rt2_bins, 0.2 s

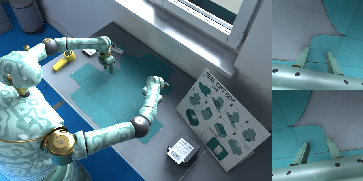R 655 -212 15, -1 8 -100, 0 -100 -8, 46. L 654 148 16, -1 -10 -99, 0 -99 10, 46. Base. Camera 58 -707 1261, 40 41 -82, 71 -70 0

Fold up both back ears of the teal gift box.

0 128 130 140 133 128 129 153 128 126 141 123 129 127 154 128 128 128
